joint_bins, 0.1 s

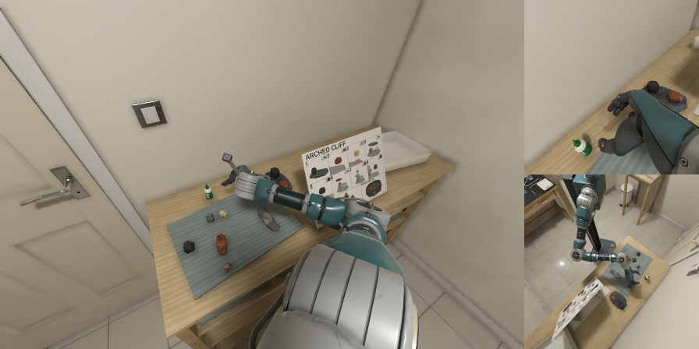R joints -12 56 6 107 7 -60 130, 522 -498 135, 76 7 -65, 6 -100 -4, 54, tips 15 11 124, 24 80 126, 6 80 125, -10 40 66, -21 39 60. Torso joints 762. Base. Head -57 41. Camera 97 -77 671, 41 -63 -66, -84 -54 0

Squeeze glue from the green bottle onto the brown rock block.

130 106 127 115 96 154 141 114 128 128 128 128 128 128 128 128 128 128 128 128 128 128 128 129 128 128 128 128 128
